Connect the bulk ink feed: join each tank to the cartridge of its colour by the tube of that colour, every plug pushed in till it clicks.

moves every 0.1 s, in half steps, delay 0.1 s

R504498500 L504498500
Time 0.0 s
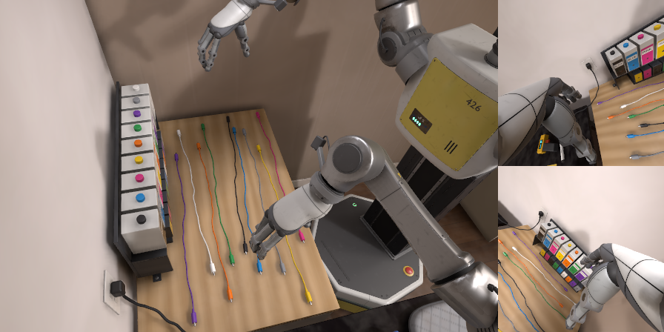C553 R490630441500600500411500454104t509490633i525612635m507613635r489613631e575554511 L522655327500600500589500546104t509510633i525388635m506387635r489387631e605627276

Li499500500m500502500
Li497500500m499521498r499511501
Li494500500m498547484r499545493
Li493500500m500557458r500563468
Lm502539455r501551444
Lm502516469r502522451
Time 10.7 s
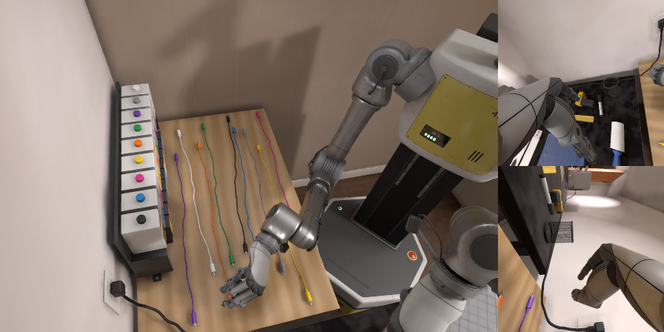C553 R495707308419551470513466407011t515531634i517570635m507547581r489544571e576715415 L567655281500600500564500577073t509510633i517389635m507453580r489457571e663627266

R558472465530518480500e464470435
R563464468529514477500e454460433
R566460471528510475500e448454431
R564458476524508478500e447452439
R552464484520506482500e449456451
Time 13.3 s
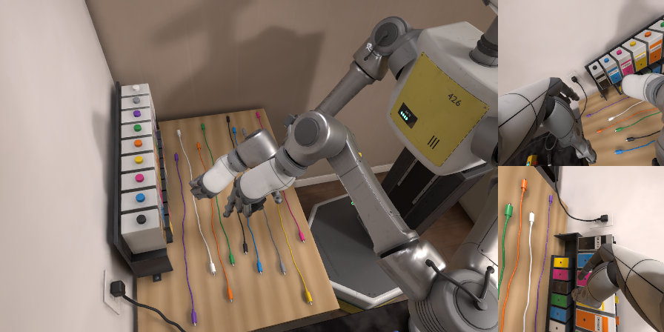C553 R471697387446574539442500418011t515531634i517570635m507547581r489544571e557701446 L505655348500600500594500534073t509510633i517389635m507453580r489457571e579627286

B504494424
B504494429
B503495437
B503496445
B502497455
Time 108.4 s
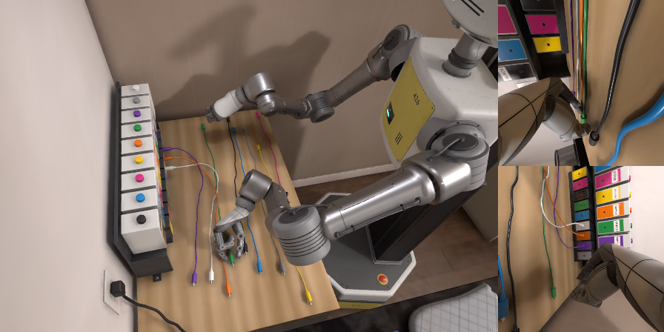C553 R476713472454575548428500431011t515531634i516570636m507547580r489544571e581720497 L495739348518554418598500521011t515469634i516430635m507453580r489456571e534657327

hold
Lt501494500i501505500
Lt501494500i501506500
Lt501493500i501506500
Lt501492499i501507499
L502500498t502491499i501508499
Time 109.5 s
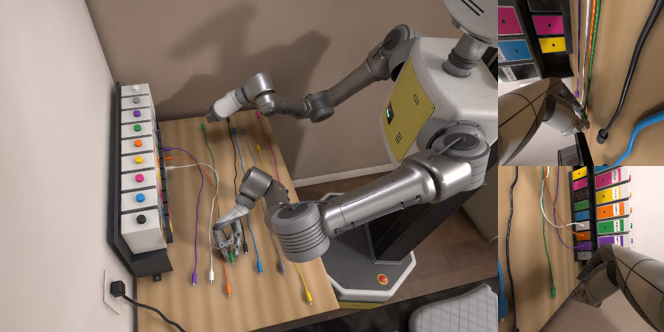C553 R475713472454575548428500431011t515531634i516570636m507547580r489544571e581720497 L495734348517554418598500520001t516462635i517437636m507453580r489456570e533651328

L498402514497528493500t501485495i502513495m500500497r500500497e501424478
L498402516495534493500t502482494i503516494m500500497r500500497e503422478
L497406520495536491500t502479492i503519492m500500497r500500497e507418481
L495414532493538491500t502476491i504522491m500500497r500499497
L492424543493538491500t503474490i505525489m500500497r500499497
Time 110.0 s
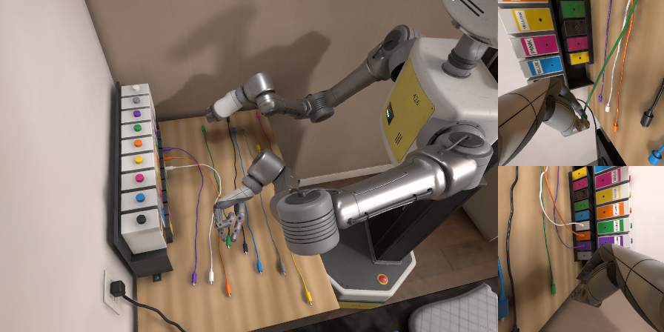C553 R476713472454575548428500431011t515531634i516570636m507547580r489544571e581720497 L493711352499551414600495495001t516462635i517438636m507452574r489456565e533632322

L490444555495538493500t501482494i503517493m500500497r500499497
L489458565495536493500t501485495i502515495m500500497r500499497
L488474573495536491500t501483494i503517494m500500497e492472531
L487486577495538491500t501485495i502515495m500500497r500499499
L487498575495538491500t501483494i503517493m500499498r500499499e490500525
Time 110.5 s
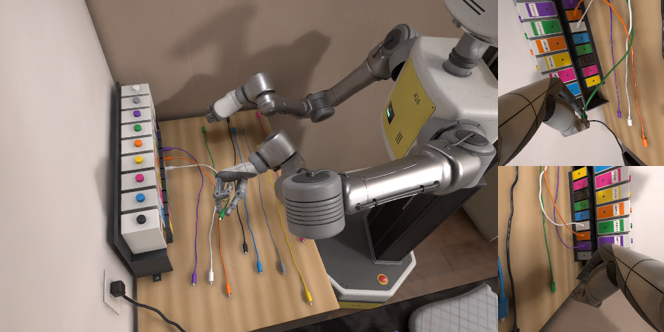C553 R476713472454575548428500431011t515531634i516570636m507547580r489544571e581720497 L489697366473548416592487463001t516462635i517437636m507452570r489455561e533620326

R502496500 L488504573495538491500t502480493i504520492
L488510573497538492500t502477491i504522490
L487514575497540493500t503474490i504524489
L484518572497540493500t503471488i504527487e490502527
L480524570495538491500t503470487i505528487
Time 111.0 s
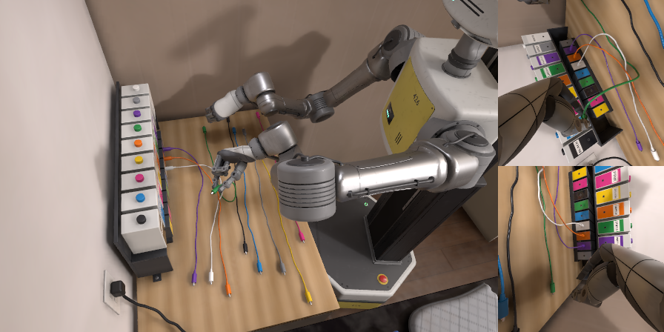C553 R476713472454575548428500431011t515531634i516570636m507547580r489544571e580720497 L484699386450547427573478436001t516462635i517438635m507451568r489454560e531620333

L474528567495538491500t503470488
L467536564497538492500t503470488
L456546552497540492500t503470487
L449558535497540492500t503471487
L440570510497538492500t503471487e500540486
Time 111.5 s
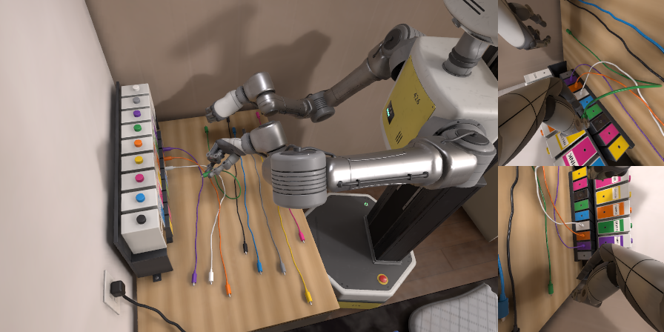C553 R476713472454575548428500431011t515531634i516570636m507547580r489544571e581719497 L477706402434548443550471418001t517461635i519438636m507451568r489454560e528623339

L435574491497536492500t503471488e503550482
L432570480499526494500t503471488e502554484
Re498498500 L434560478501514496500t504471488e501554492
L440538481t504471488e500544502
L448520484502502500500t504471488e499528506
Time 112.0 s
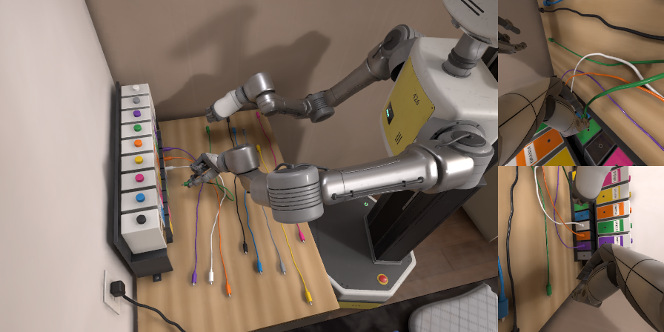C553 R476713472454575548428500431011t515531634i516570636m507547580r489544571e581720497 L459724404423551461522465409001t517461635i519438636m507451568r489454560e528634337

L467506489t504471488e499518504
Lt503474490i503526488
Lt503483494i502518493m500500499
Lt502486496i500514495
Li500514495
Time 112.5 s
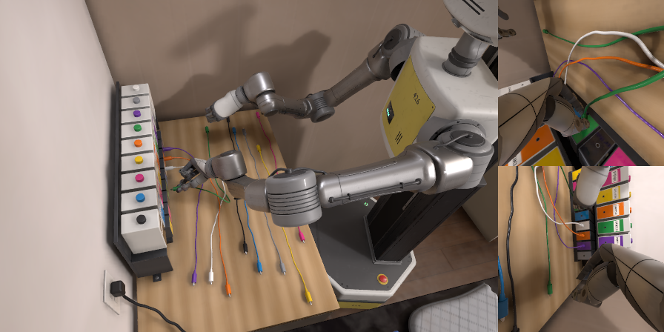C553 R476713472454575548428500431011t515531634i516570636m507547580r489544571e581719497 L451727402423551463522466409001t517461635i519438636m507451568r489454560e528637338

hold
L502500498t503485495m500500501
hold
hold
hold
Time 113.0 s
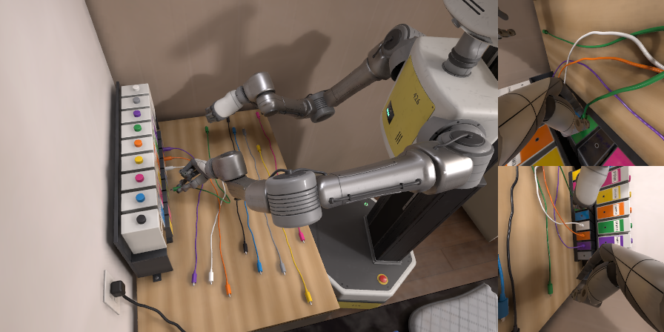C553 R476713472454575548428500431011t515531634i516570636m507547580r489544571e581719497 L451727402423551463522466409001t516462635i517437636m507451568r489454560e528637337

L494496497
L487496494
L486496496
L494498499
L498496500
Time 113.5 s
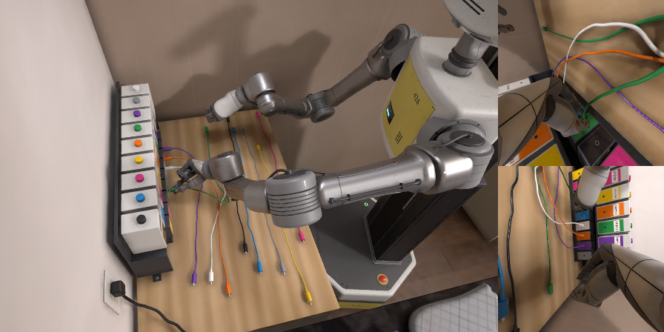C553 R476713472454575548428500431011t515531634i516570636m507547580r489544571e581719497 L449727401423551462522466409001t516462635i517437636m507451568r489454560e528638337

L498496498
Lt503484495i503516494
L496498497t503481494i503518493
Lt503478492i504521491
L496498497t503475491i504523490
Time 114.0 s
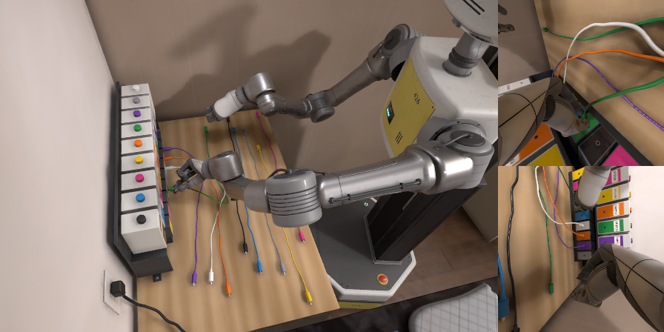C553 R476713472454575548428500431011t515531634i516570636m507547580r489544571e581719497 L449727401423552463521466408001t516462635i517438636m507451568r489454560e528638338

L497498495t504473489i505526488
Lt504470487i503528486
L494498497t504470487
Lt504470488i505528487
L493496495t504471488
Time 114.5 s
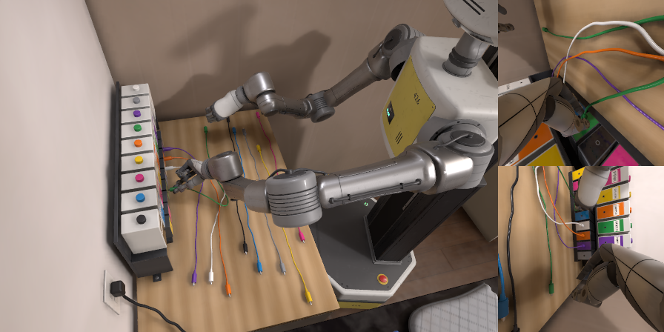C553 R476713472454575548428500431011t515531634i516570636m507547580r489544571e581719497 L448727401423552463521466408001t517461635i518438635m507451568r489454560e528638338

L491496493t505470488
Lt505470488
Lt505470488
Lt505471488
Lt505471488
Lt505467485i505531484
L489498492t506464483i506534482
L485496490t506463482i506535481
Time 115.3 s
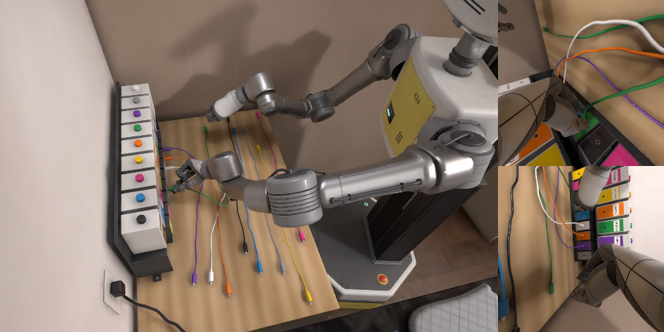C553 R476713472454575548428500431011t515531634i516570636m507547580r489544571e581719497 L448727401423552463521466408001t517461635i518438635m507451568r489454560e528638337

L483496490t506464482
L482496487t506464482
L480496485t506464483
L476494484t505463482i506534481
Lt505463482
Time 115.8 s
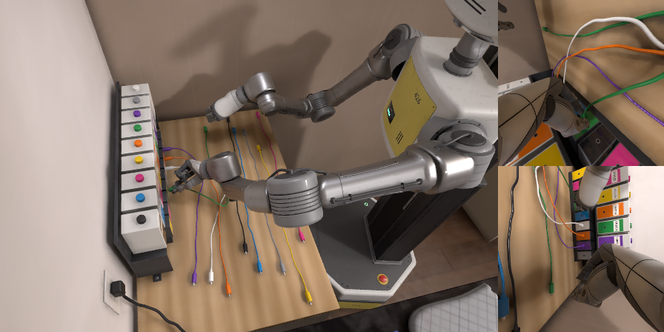C553 R476713472454575548428500431011t515531634i516570636m507547580r489544571e581719497 L448727400423552463520466408000t517461634i518438635m507451568r489454560e528638337

Lt505463482
Lt505463482
Lt505463482
Lt505463482
L478498485t505463482
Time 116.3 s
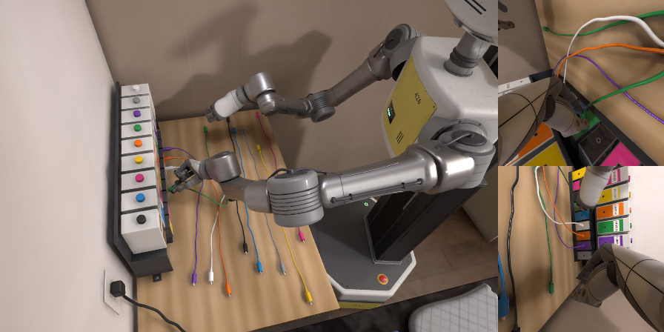C553 R476713472454575548428500431011t515531634i516570636m507547580r489544571e581719497 L447726400423552464520466408000t517461634i518438635m507451568r489454560e528638337

L476498484t505463482
Lt505463482i506534482
L476496484t505463482
Lt505463482
Lt505463482
L478496485t503471488i504527488
L491500495t501490497i501510497
L504502503t500501500i499500500
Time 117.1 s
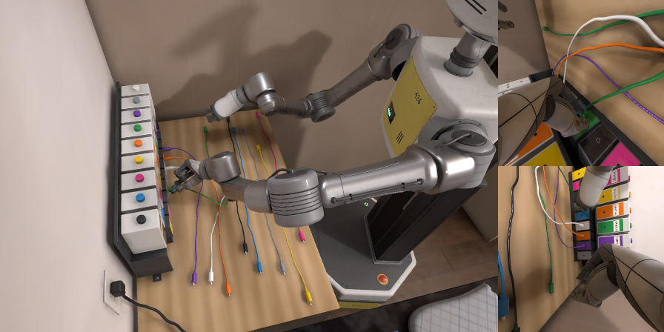C553 R476713472454575548428500431011t515531634i516570636m507547580r489544571e581719497 L447726400423552464520466408000t517461634i518438635m507451568r489454560e528638337

L506502503i500500499
L504500501i500499500
Lt500500499
Lt500502500i500498500
L510498503t499505499i499495499m500501503r500501503
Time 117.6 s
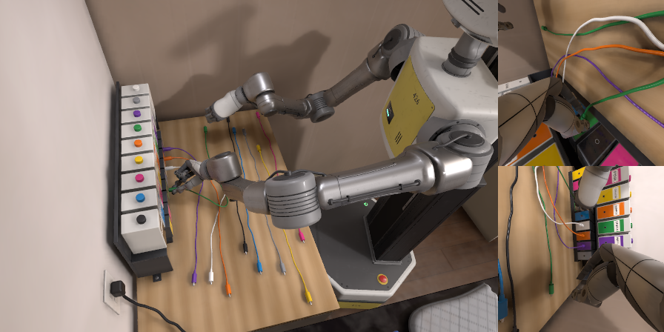C553 R475713472454575548428500431011t515531634i516570636m507547580r489544571e581719497 L448727400423551462522466409004t516464635i518435636m507451568r489454560e528638337

L516500504m500501504r500502505
L520500503t500502500i499497500m500501508r500501507
L518500503i499500501m500500505r500501506
L514498502m500501507r500501506
Lt500499500m500501504
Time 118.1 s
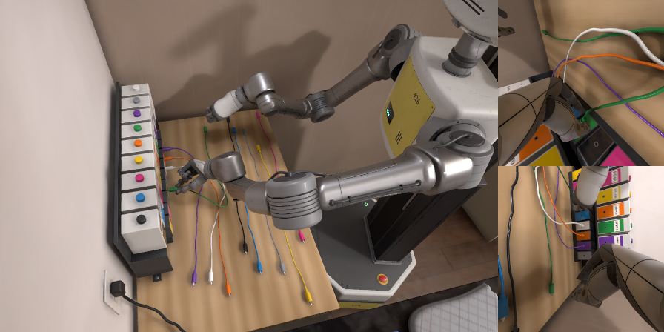C553 R476713472454575548428500431011t515531634i516570636m507547580r489544571e581719497 L451727401423551463521466409010t516468634i517430635m507452575r489455567e529638337

Lm500500503
Lr500500501
Lt500499500i500503500m500500501
Lt501495500i501506500
Li501506500
Lt501496500i501507500
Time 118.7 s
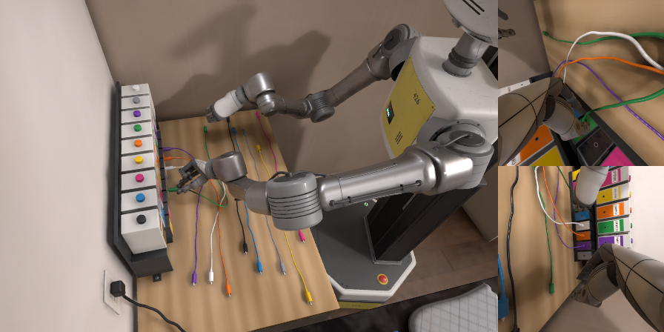C553 R476713472454575548428500431011t515531634i516570636m507547580r489544571e581719497 L451727401423551463522466409006t516466634i517434636m507453580r489456571e529638336

Lt501496500i501506500
Lt501496500i501507499
Lt500498500
Lt501496499i501506498
Lt501491497i502511497m500500497r500500497
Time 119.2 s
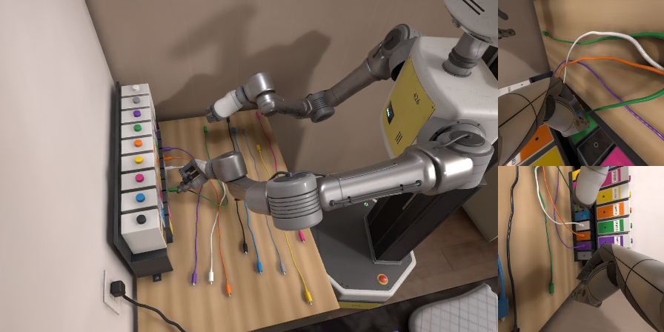C553 R476713472454575548428500431011t515531634i516570636m507547580r489544571e581719497 L452727401423551463522466409000t517461635i518442636m507453580r489456571e529638336

Lt501487496i502514495
Lt501488496m500500496r500500497
Lt501487496m500500497r500500497
Lt501487496m500500497r500500497
Lt501487496m500500497r500500497
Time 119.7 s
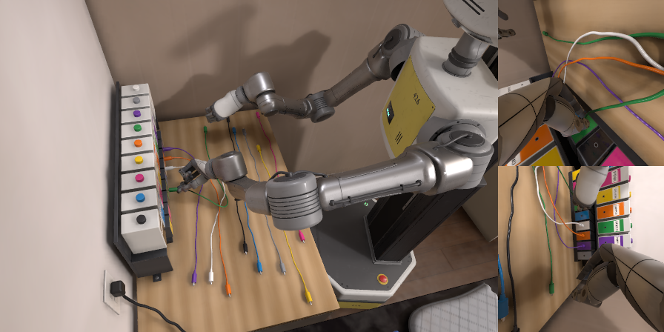C553 R476713472454575548428500431011t515531634i516570636m507547580r489544571e581719497 L452727401423551463522466409000t517461634i518443636m507453576r489456568e529638336

hold
Lt501487496m500500497r500499497
hold
L498496498t501487496m500500497r500499497
L494496497e497498510
L491496495t501487496m500499498r500499499
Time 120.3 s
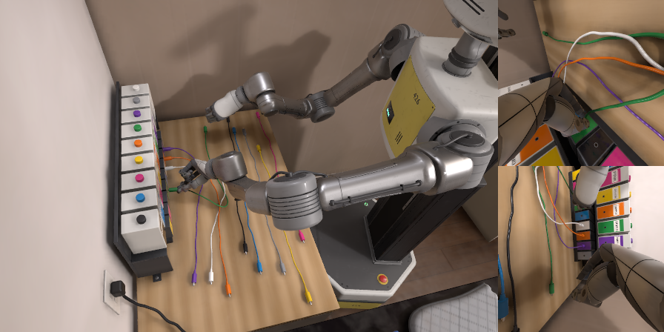C553 R476713472454575548428500431011t515531634i516570636m507547580r489544571e581719497 L451727401423551463521466409000t517461634i518443636m507453570r489455562e529638336

L489496494
Lt501487496m500499499r499498499
hold
hold
L490498499
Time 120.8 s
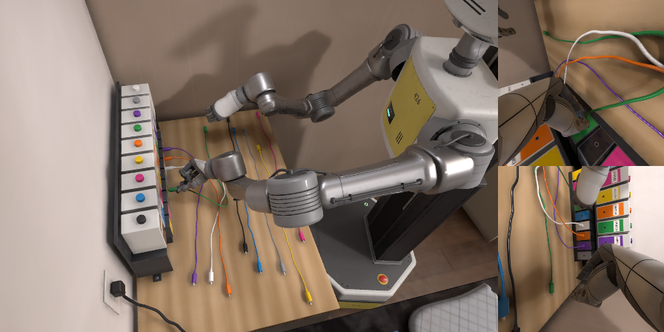C553 R476713472454575548428500431011t515531634i516570636m507547580r489544571e581719497 L451727401423552463521466408000t517461634i518444636m507452568r489453560e528637337

L488498500
L486498498
L483498493
L481498489
L480496487
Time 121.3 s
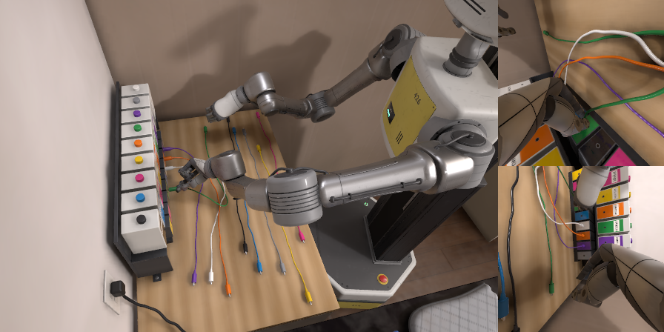C553 R476713472454575548428500431011t515531634i516570636m507547580r489544571e581719497 L451727402423552463521466408000t517461635i518444636m507452568r488453560e528637338

L476496484
L474496484
hold
hold
hold
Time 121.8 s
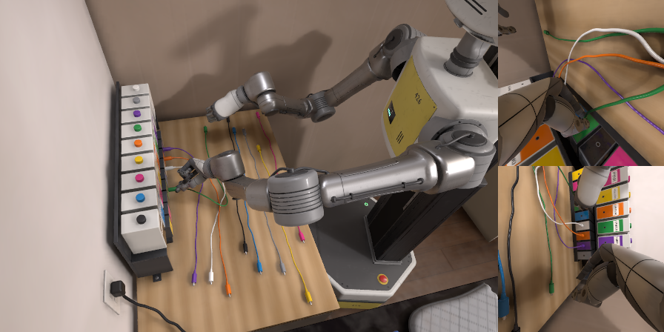C553 R476713472454575548428500431011t515531634i516570636m507547580r489544571e581719497 L450727402423552463521466408000t517461635i518444635m507452568r488453560e528637338

L481502491
L487504494
L487504494
hold
L491496495
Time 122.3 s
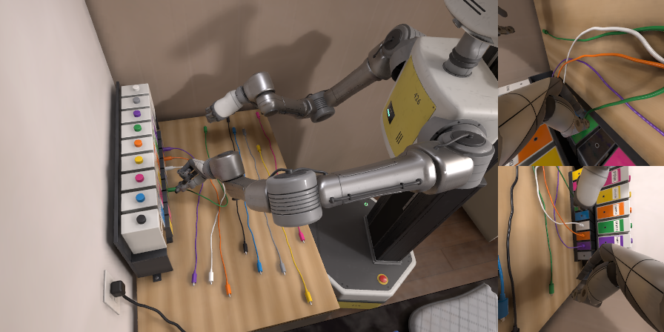C553 R476713472454575548428500431011t515531634i516570636m507547580r489544571e581719497 L450728402423552463521466408000t517462635i518444635m507452568r488453560e528638338

L491496495
hold
L496500497
L500500500
L506502503
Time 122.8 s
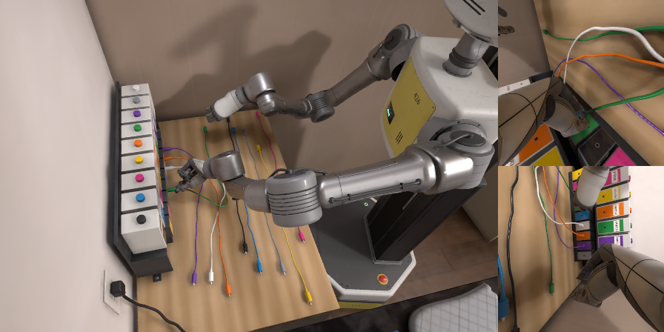C553 R476713472454575548428500431011t515531634i516570636m507547580r489544571e581719497 L450727402423552462522466409000t517462635i518444635m507452568r488453560e528638338

L509502505
L509500505
hold
hold
Lt501488496i502510496r501501501
